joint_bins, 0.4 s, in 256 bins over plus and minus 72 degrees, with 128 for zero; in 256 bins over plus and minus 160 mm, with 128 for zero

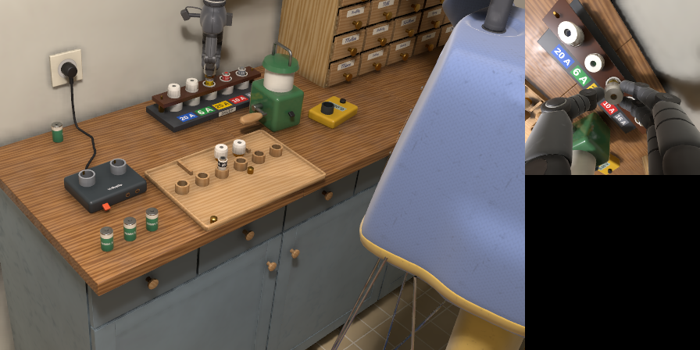R joints 130 22 -140 102 -50 29 -140, 796 -165 979, 1 1 -100, 56 -83 0, 23, tips 0 -24 176, 15 22 178, -15 22 178. Torso joints 627. Camera -201 1221 1817, 41 -71 -57, -83 -55 9

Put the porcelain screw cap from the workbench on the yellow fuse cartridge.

124 130 133 127 123 125 126 15 128 128 128 128 128 128 128 128 128 128
